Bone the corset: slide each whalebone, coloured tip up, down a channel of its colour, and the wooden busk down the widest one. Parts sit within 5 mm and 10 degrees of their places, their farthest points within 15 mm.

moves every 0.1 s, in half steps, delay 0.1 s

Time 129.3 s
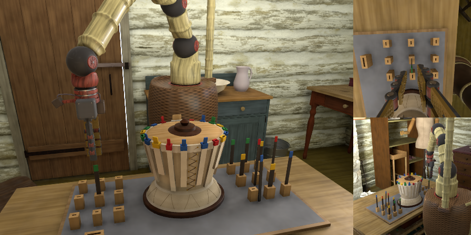C518 R436583419500600500478500597022e474447492

R499542504
R499530504498500500485
R501516504
R501504504
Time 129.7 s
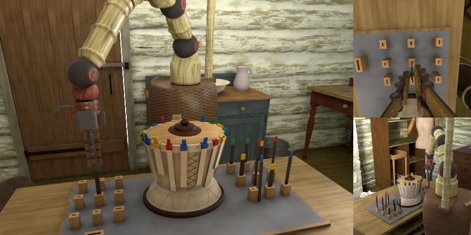C518 R436592420500600500478500597006e472452490

hold
hold
hold
hold
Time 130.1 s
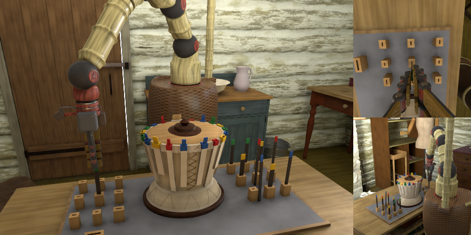C518 R436592420500600500478500597002e472453490

R500494502
R502490502
R502476502
R501460504
R501446504
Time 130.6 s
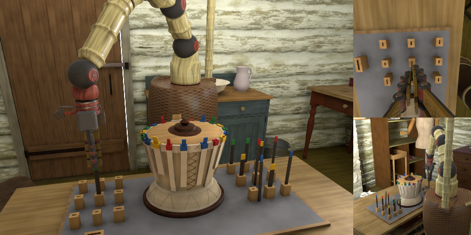C518 R436591419500600500478500597002e472452490

R501438504
R502430502500502500500
R506426503500508498500
R512430502500516498500
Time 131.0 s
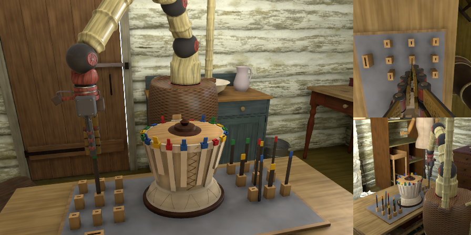C518 R436579420500600500478500598002e474445494

R518438503503526496500
R522442504503532494500
R524440504503536494500
R524438504503538494500
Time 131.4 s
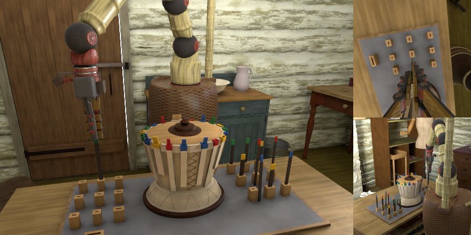C518 R439566420502600500495500600002e477438498

R526438505505538495500
R524436504505538495500
R524436504505538495500
R524436504505538495500
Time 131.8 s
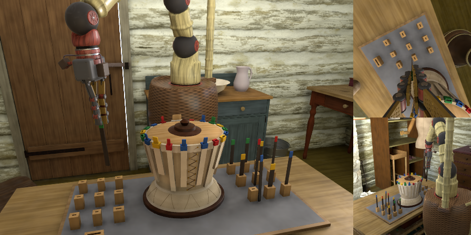C518 R444554420506600502522497597002e480432501

R526436505505538497500
R526438505505538497500
R526438505505536495500
R524438504507536495500
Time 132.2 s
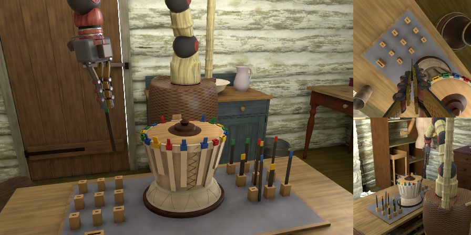C518 R449541420509600503548493587002e483427505

R524436504507538495500
R524436504507538495500
R526438505507536495500
R532446506507536497500
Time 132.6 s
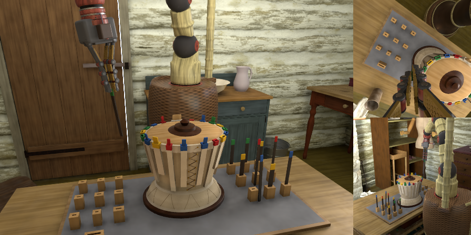C518 R454529421513599504569488571002e485423508

R539458507509538497500
R547472508509538495500
R552482507507536495500
R549498509507530497500
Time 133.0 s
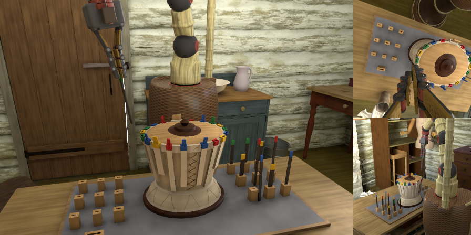C518 R462520421517598505585483549002e488420510

R541510507506522499500
R527522507504514499500
R515524505
R505516505
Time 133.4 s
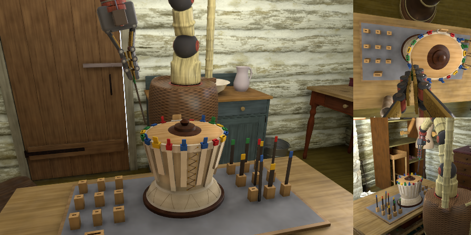C518 R470522422519598507592480533002e491419510

hold
hold
hold
R503496505
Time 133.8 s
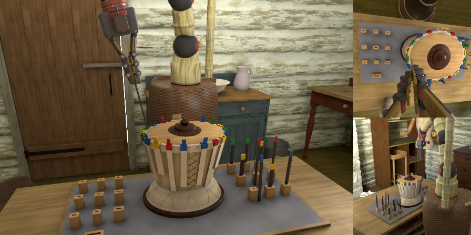C518 R471525422519598506592480532002e491420510

hold
hold
R501496504
hold
hold
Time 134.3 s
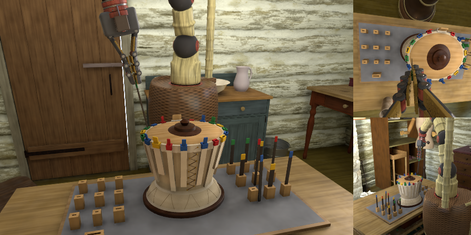C518 R471525422519598506592480532002e491420510

R499498504
R498502502
R494504501
R494504501
R494504501
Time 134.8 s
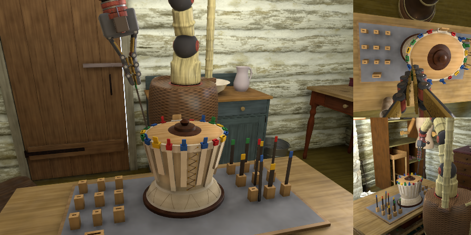C518 R470525422519598507592480532002e491420510

R494504501
R493504503
R493504503
R494504501
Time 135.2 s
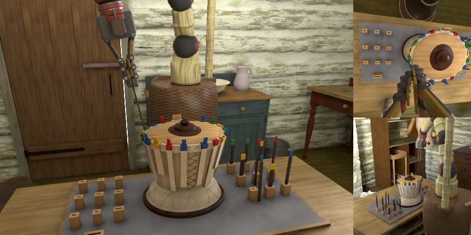C518 R469527422519598507592480532002e490421509

R492504501
R494504501500502500500
R496504501
R497506504500500500500
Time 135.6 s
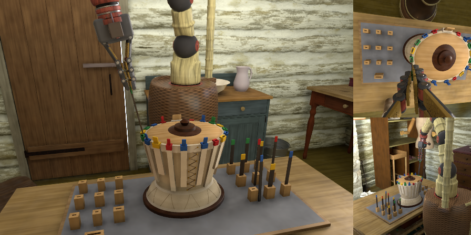C518 R467529421519598507593479532002e489422508

R499508504
R501508504
R503508505
R503508505
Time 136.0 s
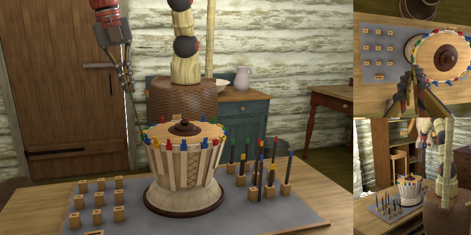C518 R467531421519598507592479532002e489423507

R503506505
R503506505
hold
hold
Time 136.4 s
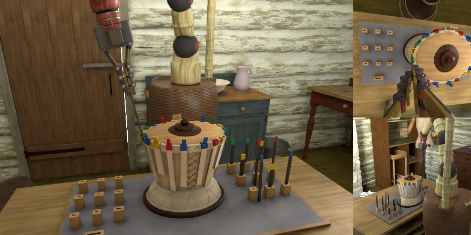C518 R467533421519598506593479532002e489423507

hold
R505510505
R507524505
R511546506
R515562509
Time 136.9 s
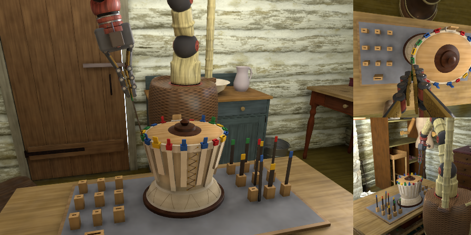C518 R467535421519598507593480532002e489424506

R517572509
R519574509
R519574509
R517572509
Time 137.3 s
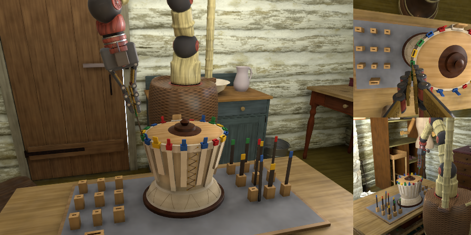C518 R470548422520598507592479532002e488428503

R515564509
R513552508
R509530506
R507518505
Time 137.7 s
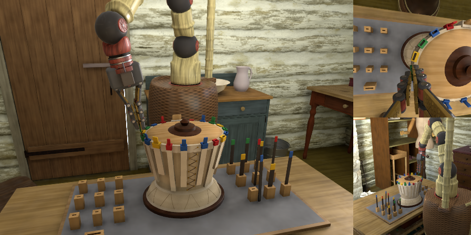C518 R472560423519598507592479532002e488432499

R505510505
R505508505
R503506505
R503504505
